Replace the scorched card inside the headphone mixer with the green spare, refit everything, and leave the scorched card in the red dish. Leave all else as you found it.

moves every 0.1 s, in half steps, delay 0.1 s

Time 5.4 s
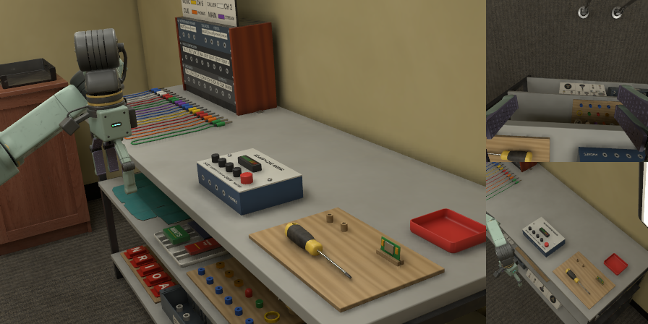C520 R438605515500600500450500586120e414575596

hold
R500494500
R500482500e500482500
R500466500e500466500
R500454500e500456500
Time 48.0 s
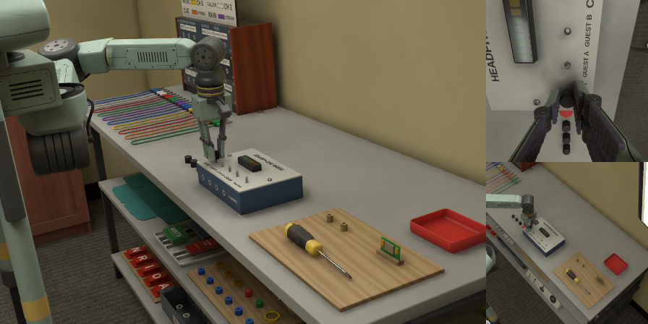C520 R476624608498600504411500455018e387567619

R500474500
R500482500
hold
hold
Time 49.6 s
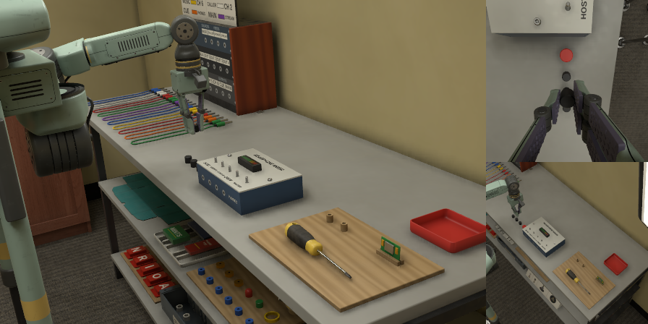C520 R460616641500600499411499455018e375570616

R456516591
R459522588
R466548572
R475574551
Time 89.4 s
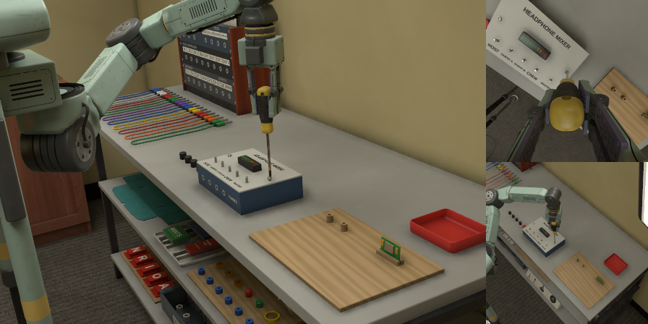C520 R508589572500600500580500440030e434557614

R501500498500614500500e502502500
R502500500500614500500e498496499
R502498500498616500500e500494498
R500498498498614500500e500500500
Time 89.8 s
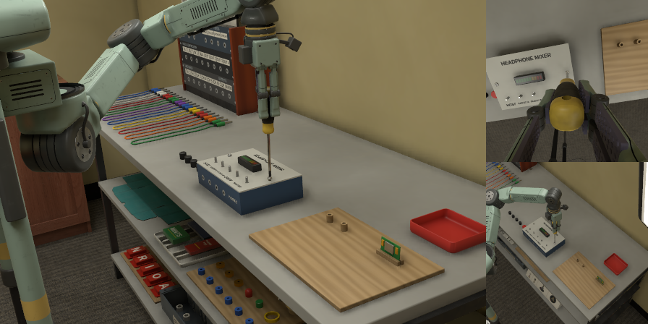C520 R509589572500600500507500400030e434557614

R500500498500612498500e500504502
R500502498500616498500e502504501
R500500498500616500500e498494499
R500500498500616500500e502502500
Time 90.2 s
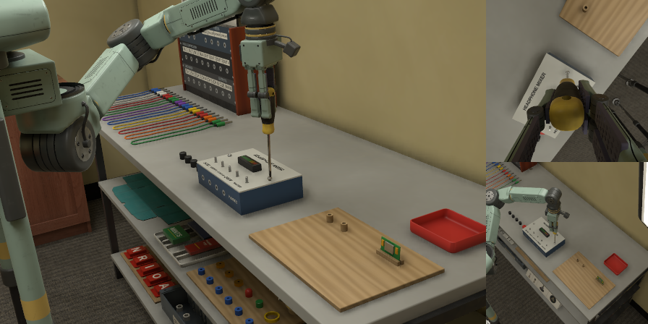C520 R509589572500600500438500421030e434557614

R498498500500614500500e498500500
R498500500500616500500e500500500
R498500499500614500500e498496499
R500500498500616500500e502504501
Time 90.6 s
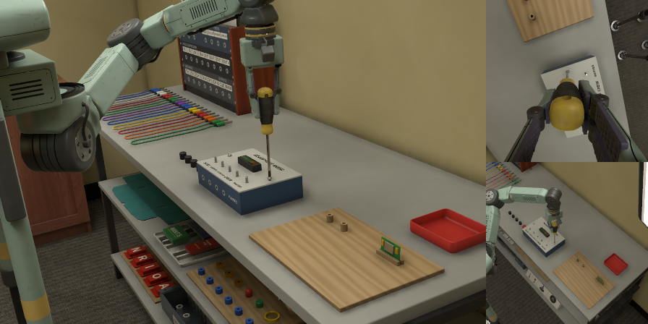C520 R508589571500600500400500496030e434557614

R500498500500614500500e500502502
R498500500500606500500e498500500
R498504500500568500500e494494499
R500508500500518500500e489486498
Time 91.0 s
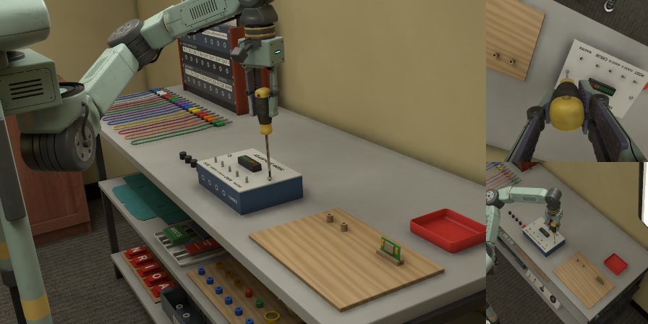C520 R508589571500600500435500576030e434557614

R500506500500456500500
R502504500500408500500e486476493
R502504500500388500500
R502504500500382500500e485468489
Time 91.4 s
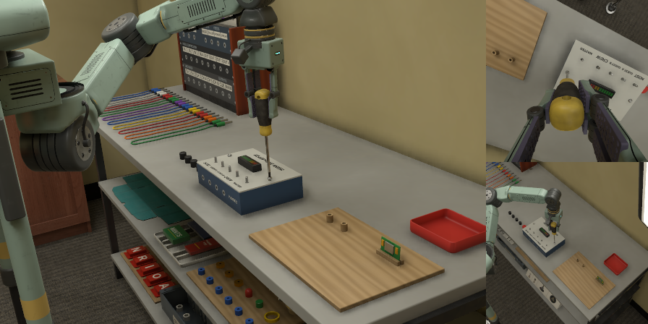C520 R508590571500600500411500545030e431551612

R502504500500382500500e492482494
R502504501500382500500e502504501
R502504501500382500500e500502500
R502504501500382500500e500502500
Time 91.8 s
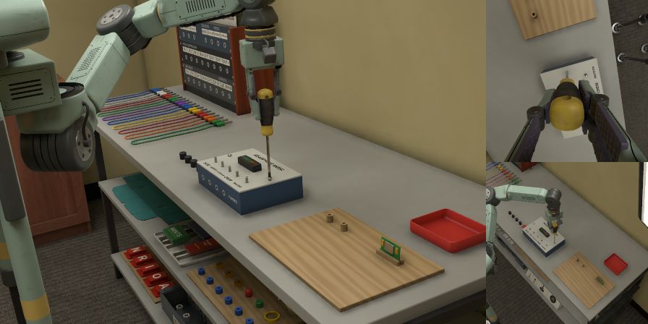C520 R508590571500600500408500461030e430549611

R500504502500382500500e501510504
R500504502500384500500e499502502
R500504502500380500500e499502502
R500504502500382500500e496500501
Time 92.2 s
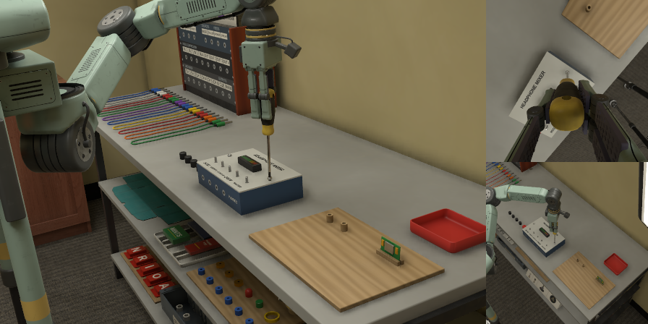C520 R508590572500600500461500408030e430549611

R500504500500384500500e496500501
R500504500500382500500e497502503
R500504500502382500500e497502503
R500504500500382500500e499506504
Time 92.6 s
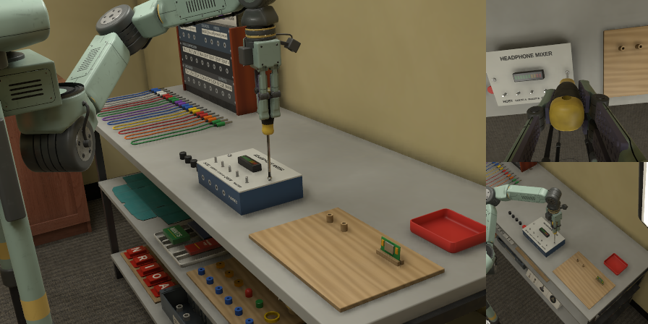C520 R508590572499600500554500416030e430548611

R498504500500382498500e497504503
R498504500500384498500e494500501
R500504500500380500500e496500501
R500504498500384500500e502506501
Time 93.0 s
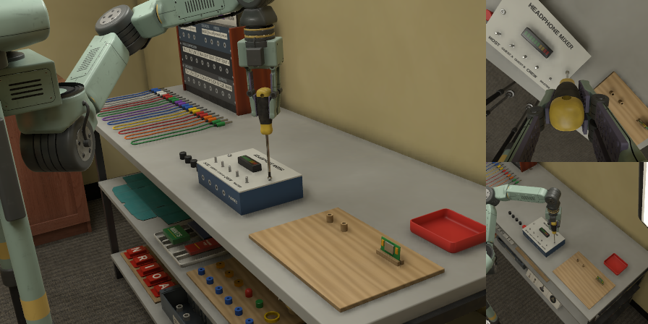C520 R508590572500600500597500478030e429549611

R500504498502382500500
R500502498502390500500e485470487
R500498500500436500500
R502494501500494500500
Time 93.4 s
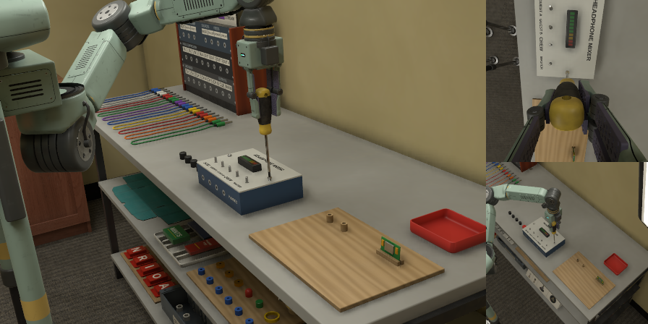C520 R508590572500600500578500563030e427545610

R502494501500552500500
R502496500501594498500
R500500500500610500500
R500500502500616500500e519536512
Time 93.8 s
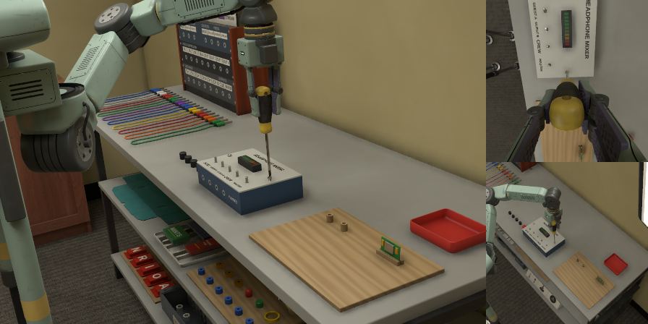C520 R508589572500600500597500522030e430551612

R502500501500616500500
R502500500500612500500
R502500500500616500500e514522505
R502500500500614500500e498498500
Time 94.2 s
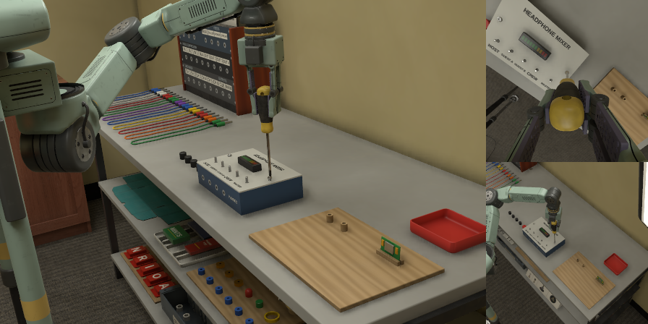C520 R508589572500600500586500449030e434557614

R501498498500614500500e498492499
R501498498500616500500e500498500
R502500500500614500500e498496499
R500500500500614500500e500502500
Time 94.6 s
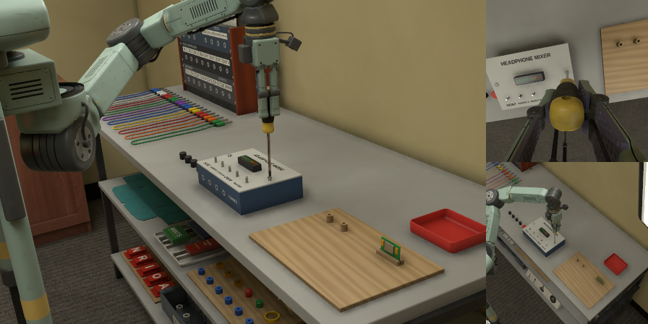C520 R509589572500600500518500402030e434557614

R500500498500616500500e500502500
R500500498500616500500e502506501
R500500498500614500500e498498500
R500500498498614500500e498498500
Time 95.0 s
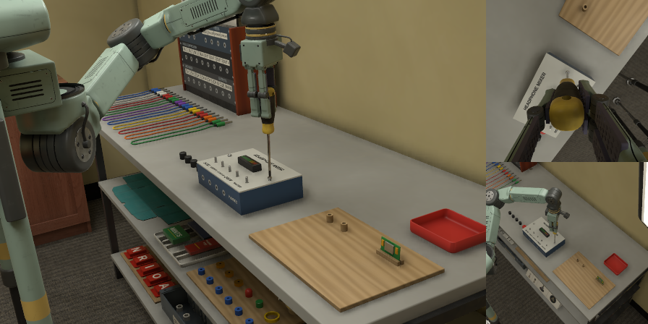C520 R509589572500600500429500429030e434557614

R500498498498614500500e498498500
R498500500500616500500e498496499
R498500500500616500500e500502500
R498500499500614500500e500504502
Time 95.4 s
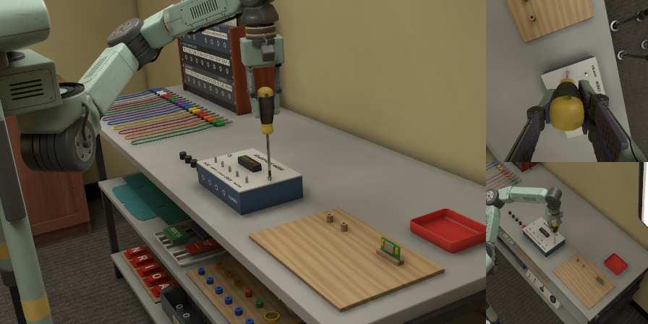C520 R508589571500600500400500497030e434556614

R500498498500614500500e502504501
R498500500500608500500e494494499
R498504500500568500500e491488498
R500508500
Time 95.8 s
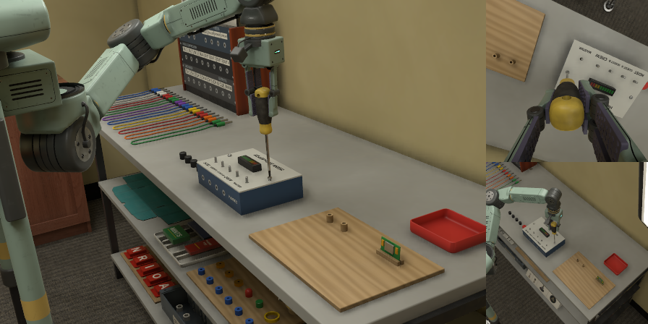C520 R508589571500600500431500572030e434557614

R500506500500504500500
hold
R500504500
hold
R500504500500492500500
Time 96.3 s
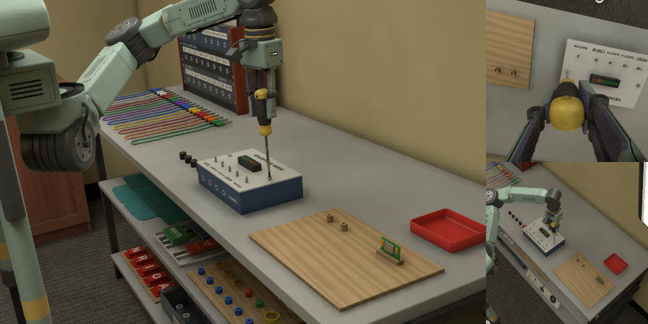C520 R508590571500600500439500579030e433556614

R502504500500454500500
R502504500500414500500
R502504500500394500500
R502504501500390500500e486472491
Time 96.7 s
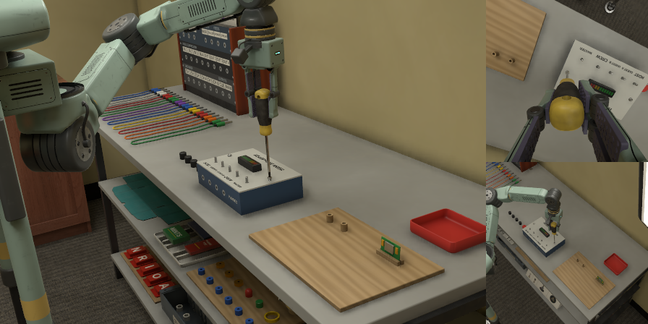C520 R508590571500600500412500547030e431550612

R502504501500388500500e490484494
R502504501500390500500e500500500
R502504501500390500500e500502502
R502504501500392500500e500502502
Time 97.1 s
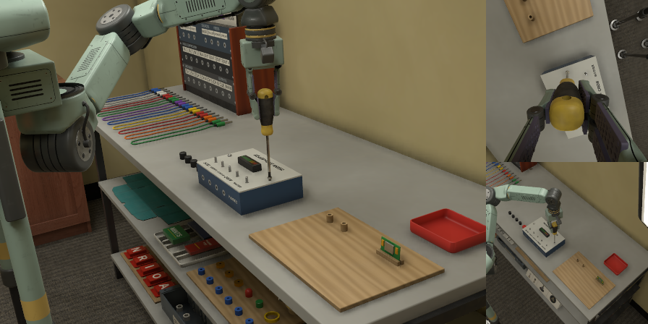C520 R508590571500600500403500477030e430549611

R500504502500388500500e500506502
R500504502500388500500e498502500
R500504502500390500500e500506502
R500504500500390500500e499504502
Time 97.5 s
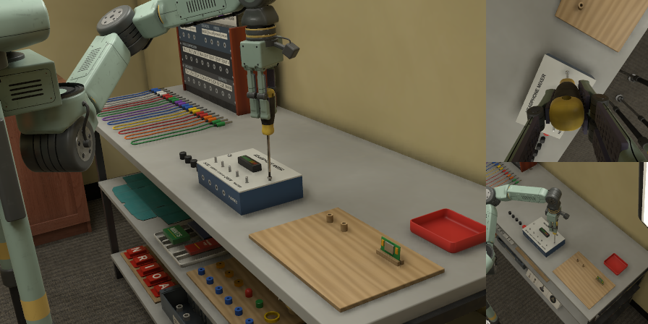C520 R509590572500600500458500409030e430549611

R500504500502388500500e499504502
R500504500500390500500e496496499
R500504502500390500500e496498501
R500504500500390500500e499502502
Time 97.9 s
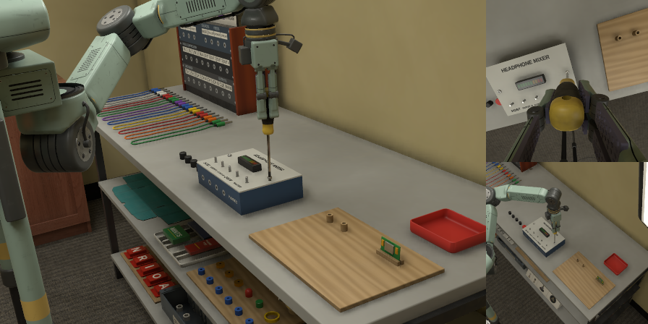C520 R508590572500600500538500408030e430548611

R500504500500392500500e496500501
R498504500500388500500e499506502
R498504500500390500500e497504503
R500504500500396500500e501506504
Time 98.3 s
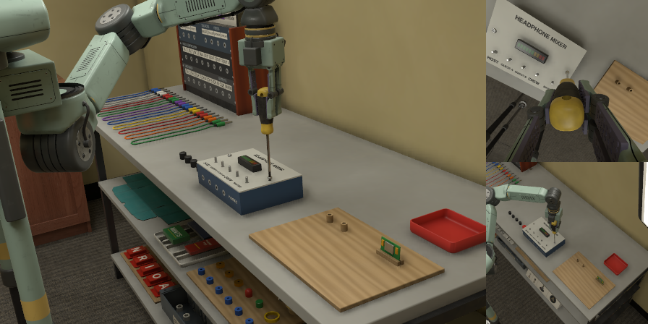C520 R508590572500600500593500463030e429549611

R500504500500434500500
R500504500502476500500
hold
R500504500500498500500
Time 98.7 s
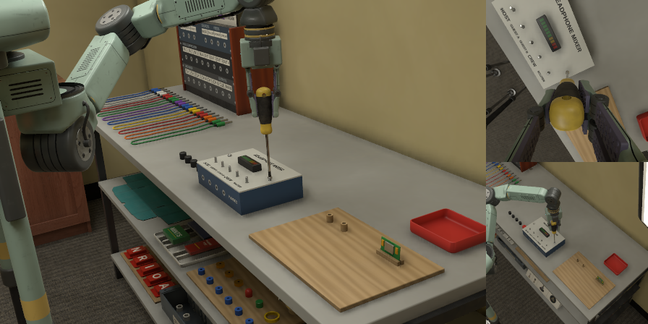C520 R508590572500600500600500501030e429548611

hold
R500504500500500500500
R500504500500508500500
R502502500500512500500
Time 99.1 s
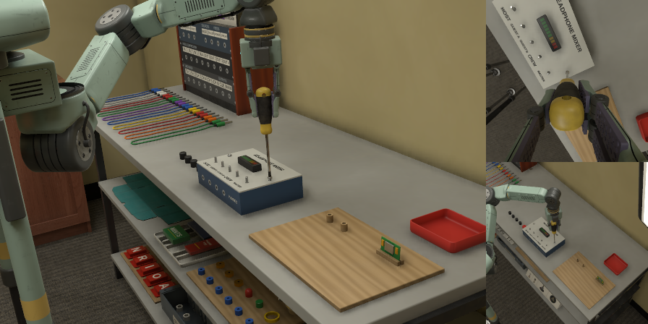C520 R508590572500600500600500501030e429549611

R502494500500510500500
R500484500500506500500
R499468502500508498500
R497462505500516498500
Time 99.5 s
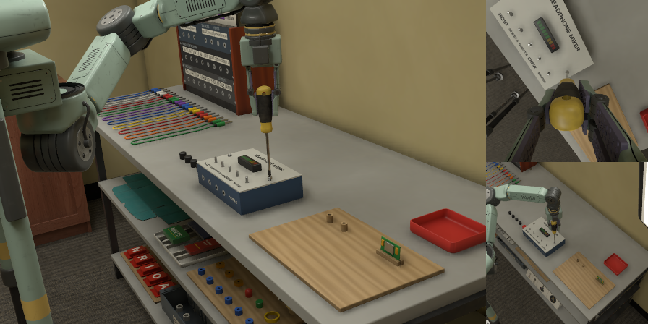C520 R508588572499600500600501495030e430549611

R494468510500534500500e503508503
R490480517500550500500e504522509
R487492524500568500500
R484498528502586500500
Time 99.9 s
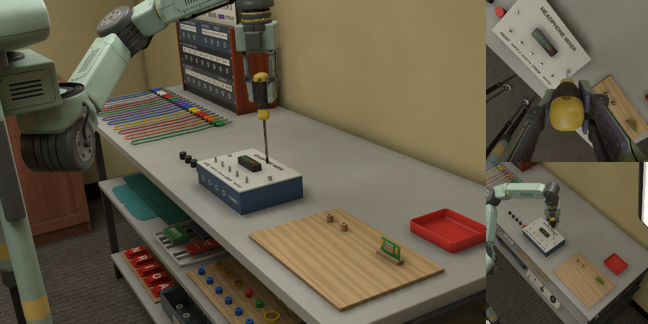C520 R506582575500600500594500465030e430552613

R481502531502598500500e482514512
R479502534500604500500e467496508
R478500536500606500500e465492506
R480502538500610500500e466498506
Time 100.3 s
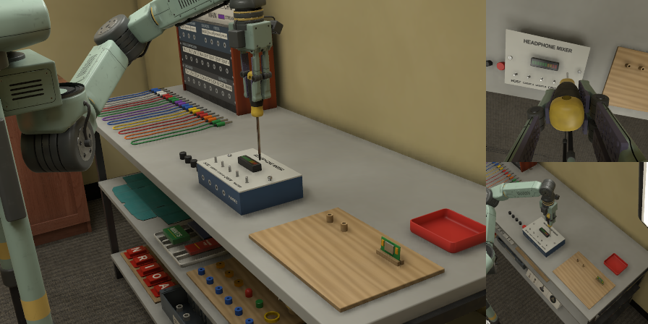C520 R503582581500600500554500416030e426554615

R480502536500610500500e469504507
R480500536500610500500e471504507
R478500536500612500500e470502505
R478502538500612500500e470502505
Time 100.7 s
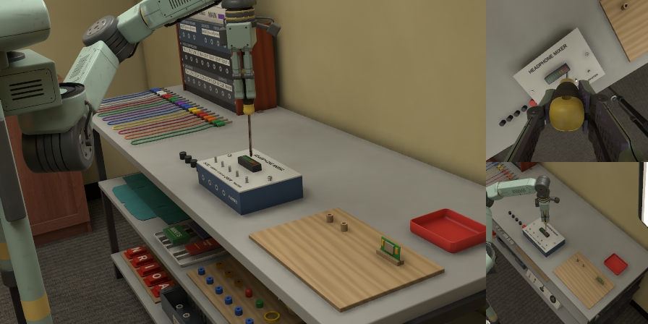C520 R497582590500600500465500406030e417555617

R480500536500610500500e467496502
R480500536502612500500e467492500
R480500536502610500500e469498501
R480500536500610500500e472500503
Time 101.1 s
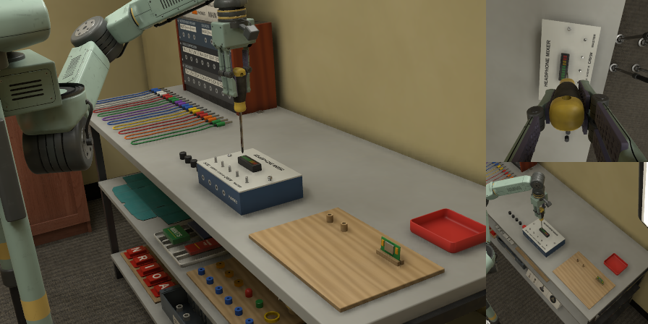C520 R493582598500600500407500462030e410554617

R480502538500612500500e472502503
R480502536500610500500e473500500
R479500534500606500500e477500499
R481500531500598500500e477496497
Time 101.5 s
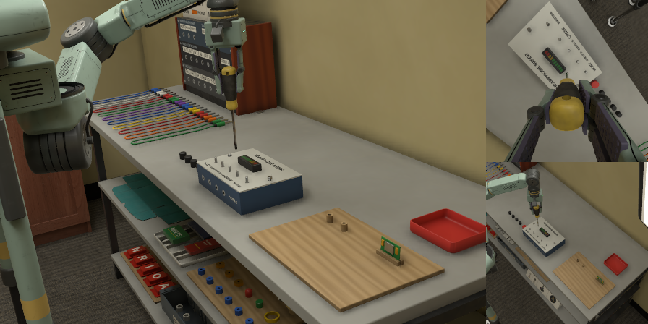C520 R488583605500600500409500542030e404555617

R486500526500582500500e479496497
R489500521500566500500e488506503
R491500514502548500500e495512505
R494500510500530500500
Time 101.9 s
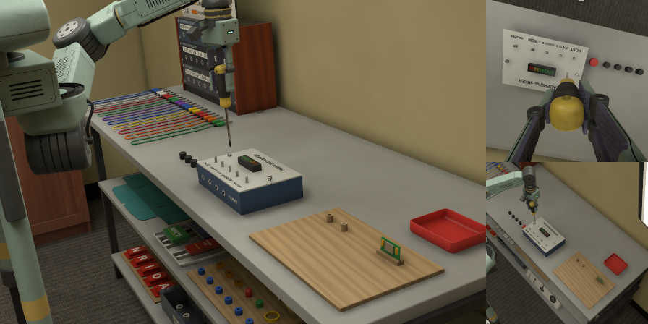C520 R485583611500600500446500584030e401556618

R497500503500514500500
R500500500500506500500
hold
hold
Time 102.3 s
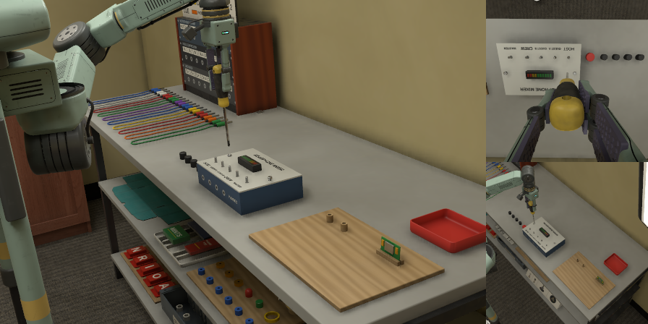C520 R484583611500600500455500589030e401557618

R500510510
R499520523
R499526529e487500499
R500526525e484486494
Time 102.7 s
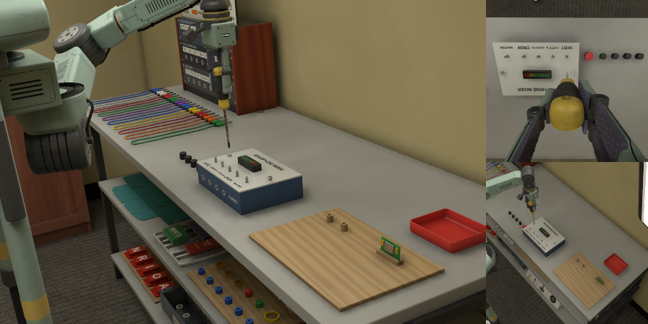C520 R484586615500600500455500589030e400558618

R498520517e486490495
R499514506
R500514502
R500514500
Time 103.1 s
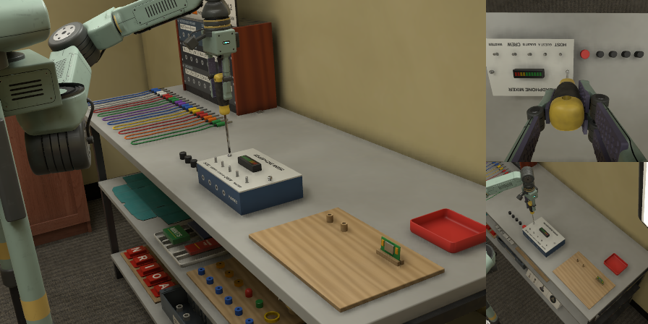C520 R484590618500600500455500589030e398557618

R500510500
hold
hold
R500506502500454500500
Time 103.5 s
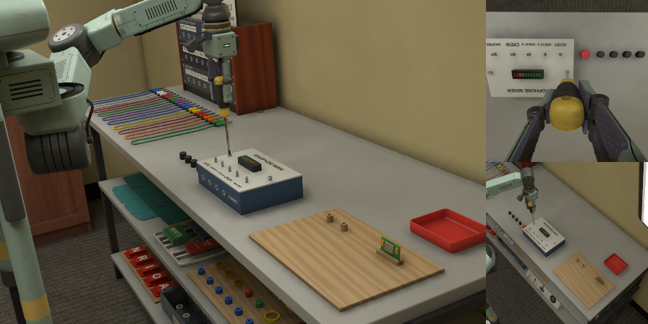C520 R484591617500600500455500589030e398557618

R502506501500406500500
R502506501500390500500
R502506500500386502500e489456478
R502506501500386500500e495478489
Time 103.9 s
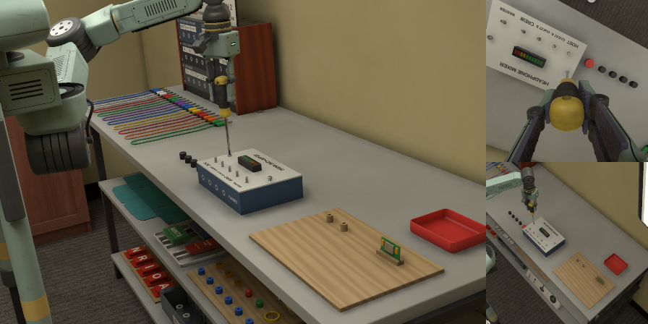C520 R484591618500600500416500554030e397553616

R502506501500386500500e500496498
R502506501500384500500e501506504
R500506502500388500500e501508504
R500506502500386500500e498502500
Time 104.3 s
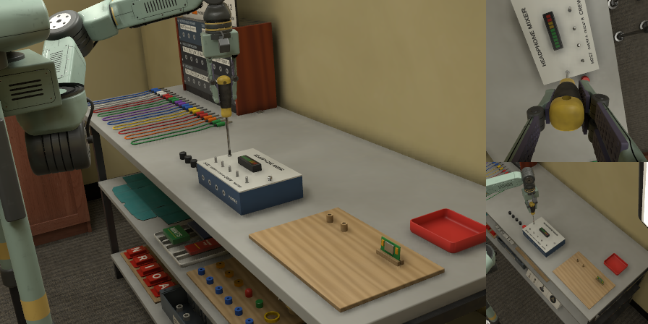C520 R485591618500600500407500463030e397550615

R500506502500384500500e498502500
R500506502500386500500e498500500
R500506502500386500500e499508504
R500506502500388500500e496498499
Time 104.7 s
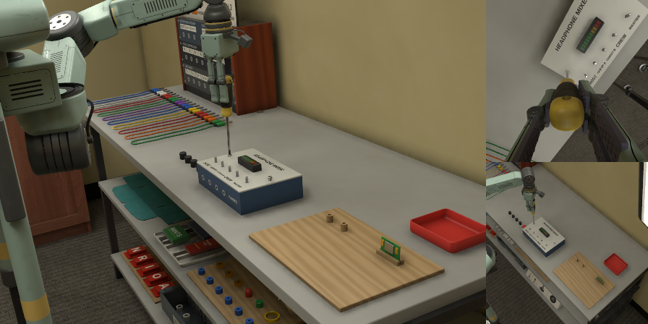C520 R485591618500600500466500406030e397550615

R500506500500388500500e496502501
R500506500500386500500e495496497
R500506500500388500500e496504501
R498506500500388498500e494504501
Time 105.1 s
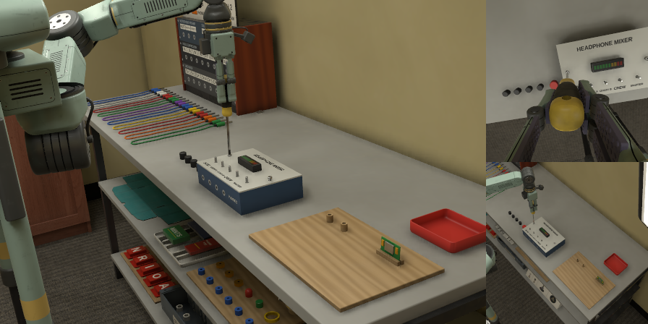C520 R485591618500600500538500407030e397549614

R500506500500386498500e497506503
R500506500500386500500e497506503
R500506500500386500500e498502500
R500506500500386498500e494504501
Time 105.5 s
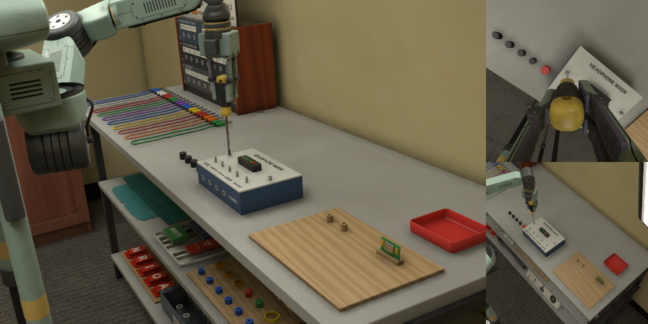C520 R484591618499600500597501475030e396549614

R500506500500386498500e494502499
R500506500500386500500e497508503
R500506500500386500500e496498499
R500506500502386500500e494484491
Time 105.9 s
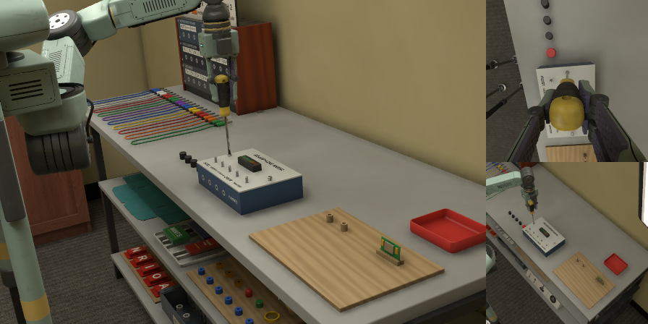C520 R484591618500600500583500556030e396549614

R500504498502394500500e495494497
R502500500502440500500
R502494501500492500500
R500494502500550500500
